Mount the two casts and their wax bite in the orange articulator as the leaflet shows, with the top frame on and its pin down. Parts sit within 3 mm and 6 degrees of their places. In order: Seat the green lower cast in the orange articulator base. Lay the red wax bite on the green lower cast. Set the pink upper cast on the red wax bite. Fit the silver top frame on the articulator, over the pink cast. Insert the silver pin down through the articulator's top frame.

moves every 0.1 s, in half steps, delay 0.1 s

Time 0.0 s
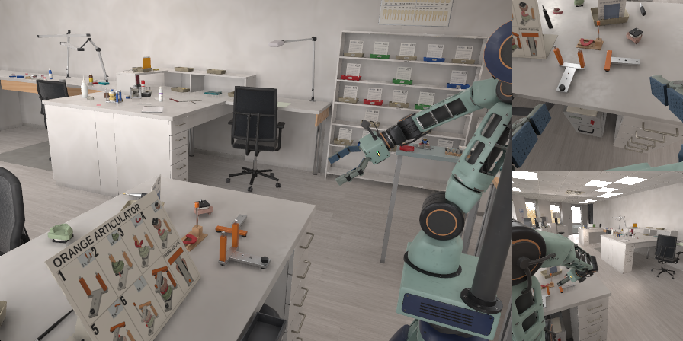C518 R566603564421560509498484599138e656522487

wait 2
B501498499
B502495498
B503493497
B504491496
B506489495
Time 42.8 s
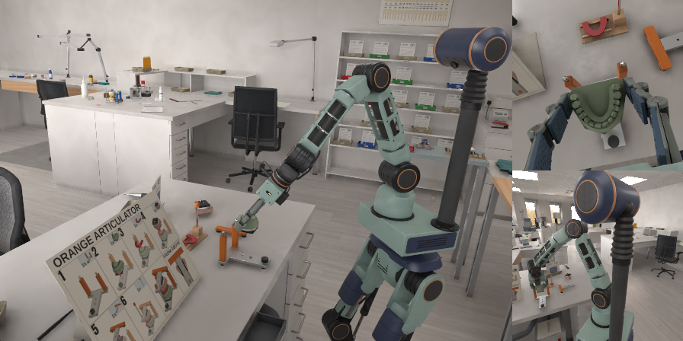C518 R497643538446582519534500594077e586528566

R500566500
R500558500
R502550500
R502536500
R502524500
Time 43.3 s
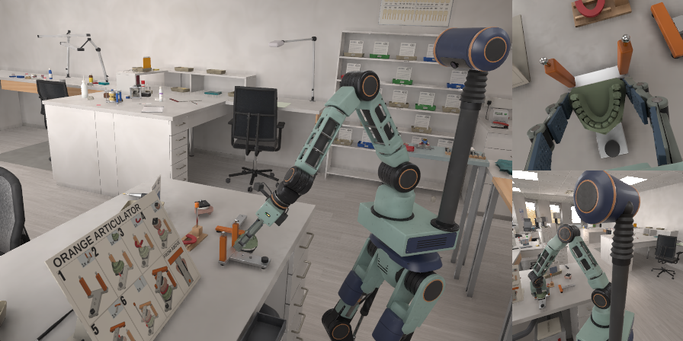C518 R497659538446582519533500594077e577534561

R502512500
hold
hold
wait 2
R500500500
R498500500
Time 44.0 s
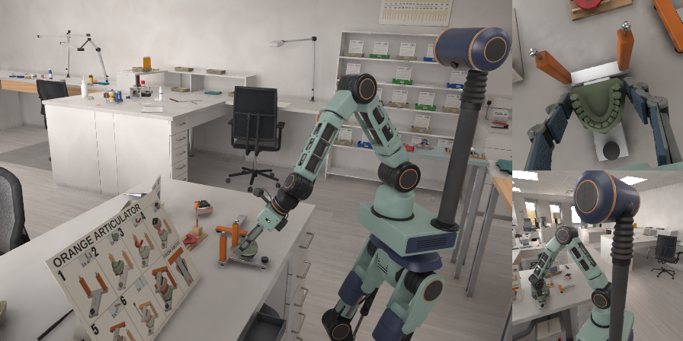C518 R497661538446582519533500594077e576535560

R498502500
R498504500
R500508500500498500500
R500510500
R500508500
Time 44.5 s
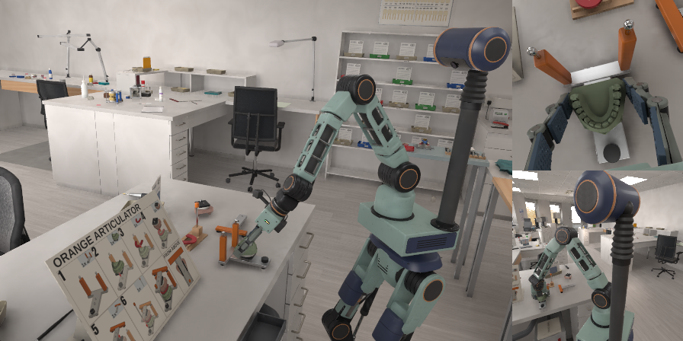C518 R496663538446582518532500595077e575535559

R500508500
R500508500
R500506500
hold
hold
R500504500498500500515
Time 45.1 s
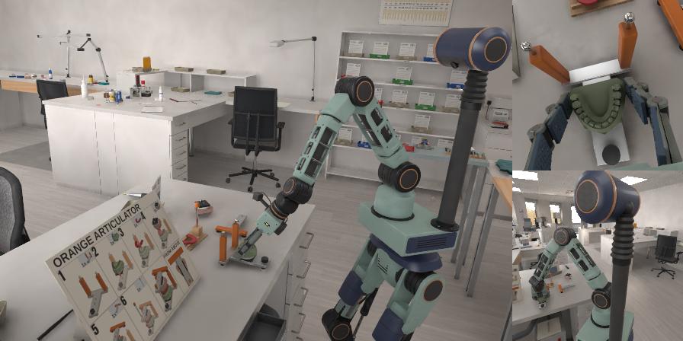C518 R496665538446582519532500595077e574536559

hold
hold
hold
hold
hold
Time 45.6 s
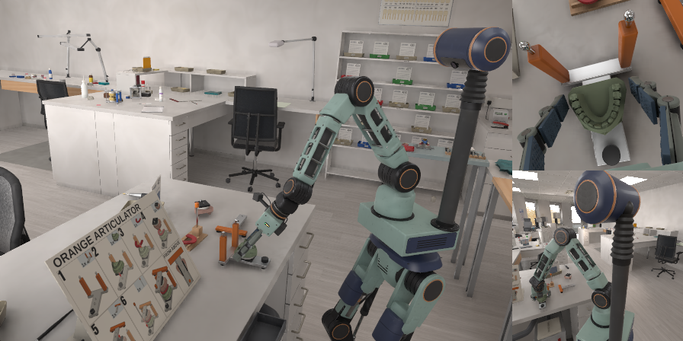C518 R496665538446582518532501595092e574536559

R502492500
R506480498
R512466495
R518454493
R518450493
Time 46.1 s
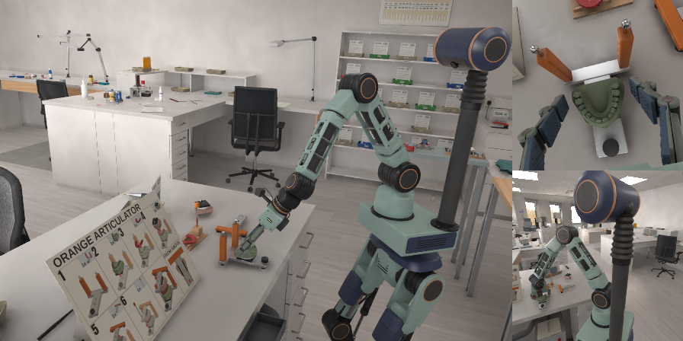C518 R499658537446582518532501595092e579532561

R516454495
R512468495
R506486498
hold
hold
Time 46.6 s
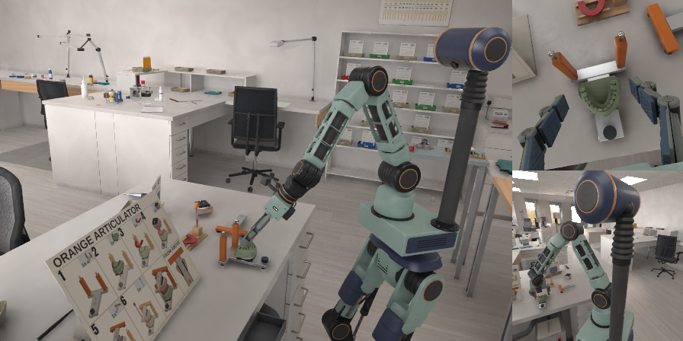C518 R501651537446582518532501595092e585529563

hold
hold
hold
R498500500
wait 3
R490480504500498500482
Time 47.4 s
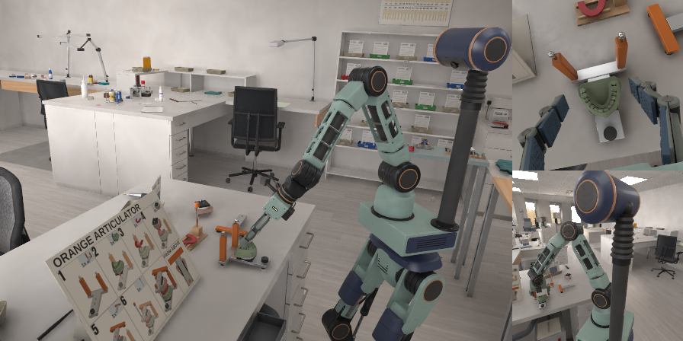C518 R501651537446582518532501595092e585529563

R478456507500496500500
R465438510500494500500
R457426512500490500500
R447422516500488500500
R439424521500486500500
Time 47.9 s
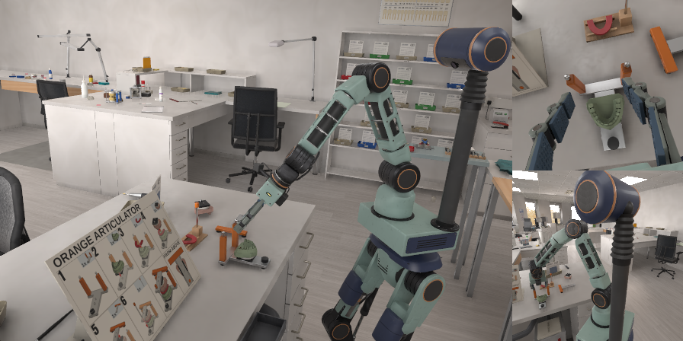C518 R493636539445582515526501596074e589525570

R425448529502484500500
R412474538502484502500
R408496544500484502500
R412506548500486502500
R422514546500488502500
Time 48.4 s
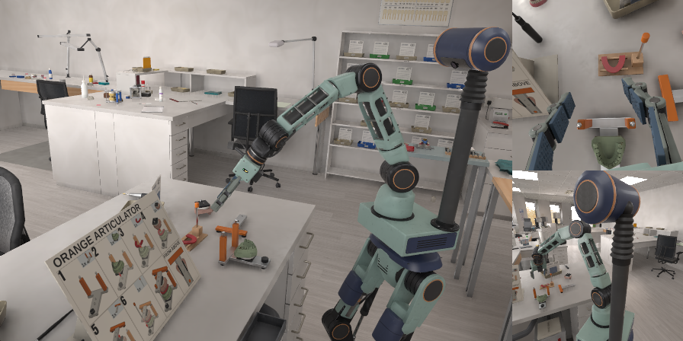C518 R470627548444582507513500599074e579530578

R434522541500490502500
R450520534500492502500
R467516525
R483508511
hold
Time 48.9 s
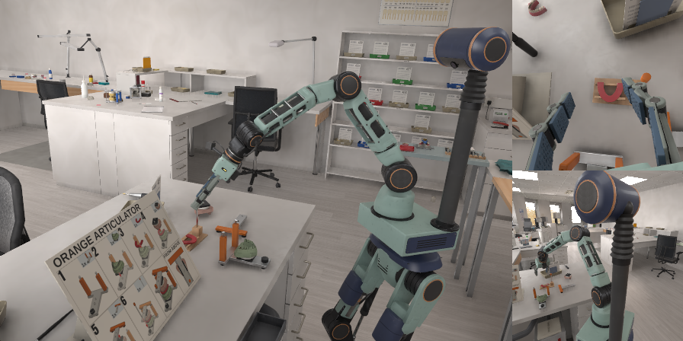C518 R456632558443582503506501600074e570537584

hold
R500500500
R500506500500498500460
R496528498500498500460
R494554498500500500460
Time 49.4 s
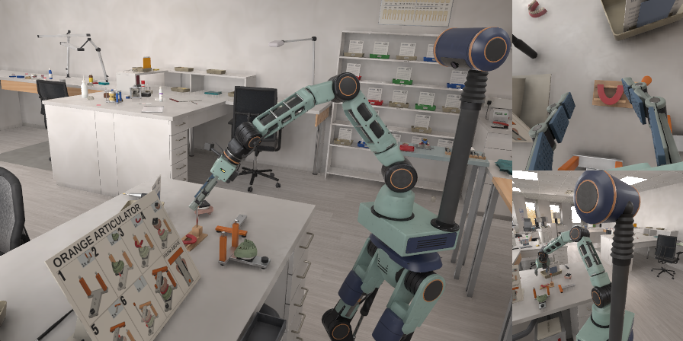C518 R456633558443582502505501600071e569538584

R490578496500500500464
R488590493
R486592495
R482584497
R480566499
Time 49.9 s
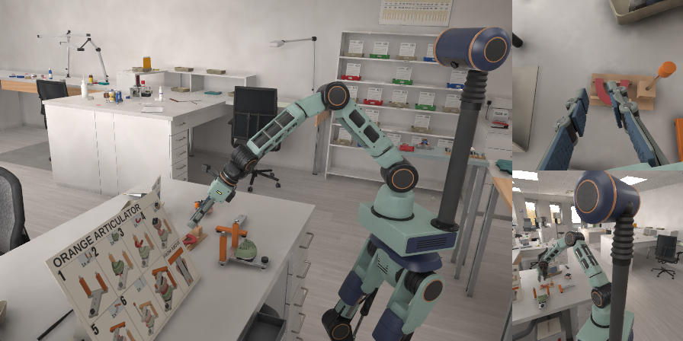C518 R452655557443582503505500600031e559548578

R480550499502498500500
R484534499
R486522501500500500500
R488516501
R488516501
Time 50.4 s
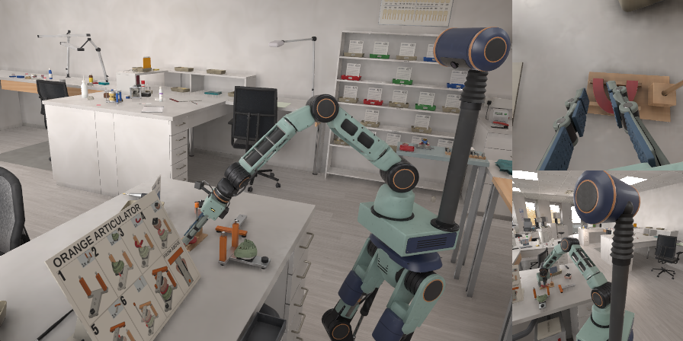C518 R447666556443582503505500600031e553555577

R492510500
hold
hold
hold
hold
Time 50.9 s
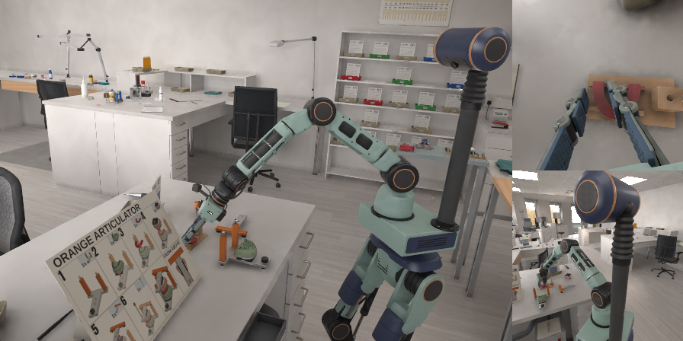C518 R446668556443582503505500600031e552556577

R500500500500500500484
hold
hold
hold
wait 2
R500488500500500500496
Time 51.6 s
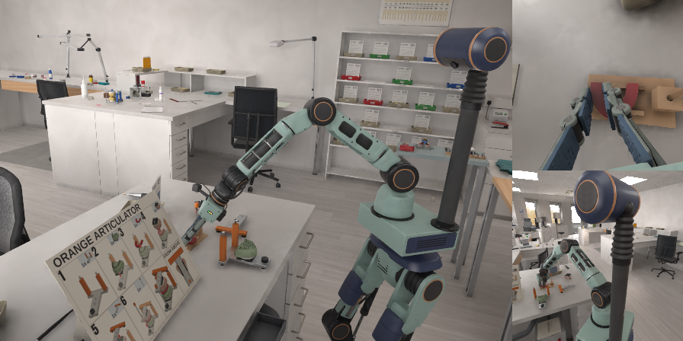C518 R446668556443582503505500600017e552556577

R500466500
R506440498
R512424497
R525414489
R537410484
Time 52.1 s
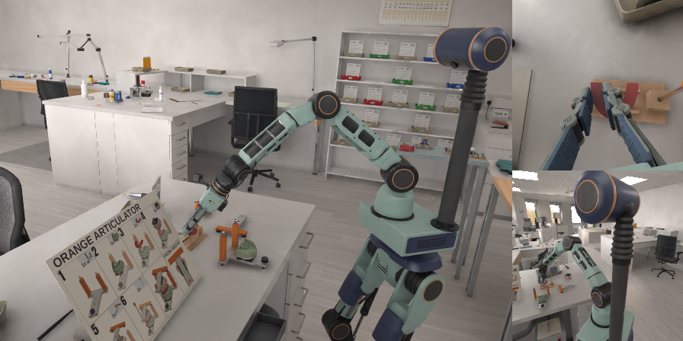C518 R448654556443582503505500600017e559547581

R547412478
R553416476
R561422473
R571434469
R582456464500498498500
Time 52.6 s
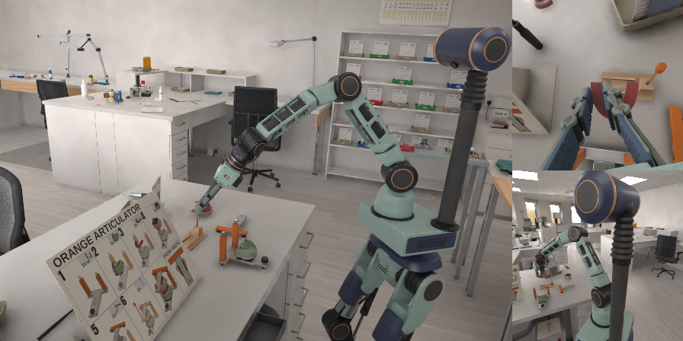C518 R463631549442582502504500600017e577532580

R588480458
R592500456
R592512456
R582524458
R570536461
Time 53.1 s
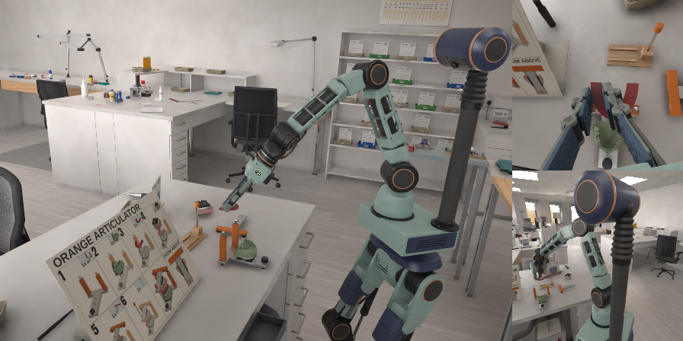C518 R487628538442582502503500600017e593524574

R553542470
R537536478
R523522487498498500500
R510510494
hold
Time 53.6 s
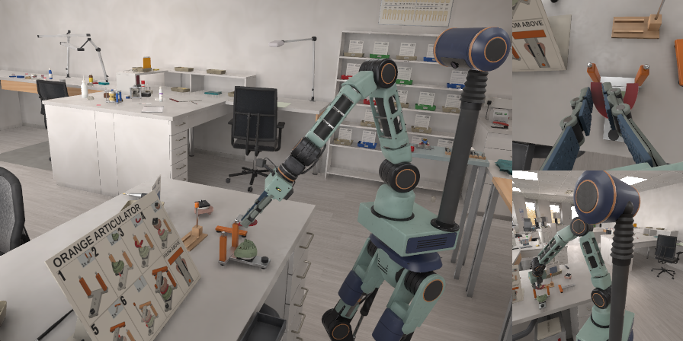C518 R499636532442582501503500600017e594523571

hold
hold
R498522502500504500500
R498544502500506500500
R498558502500504500500
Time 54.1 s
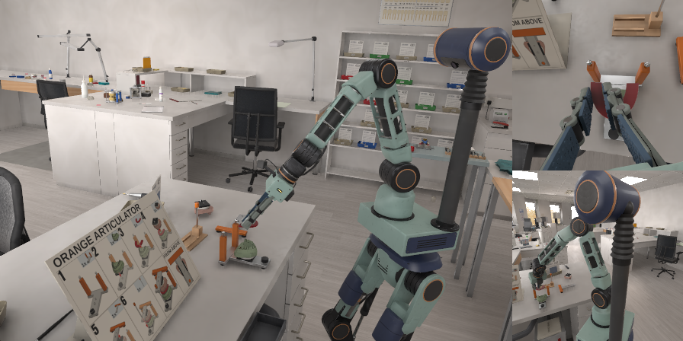C518 R499640532443582502504500600017e591525569

R500560500500502500500
R502550500500502500500
R502534500
R502516502
R500506500
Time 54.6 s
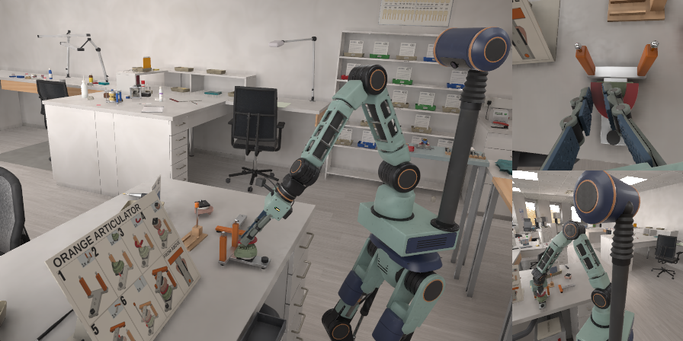C518 R499652532443582503506500600017e585528565

hold
hold
hold
R500500500
R500504500
R500506500
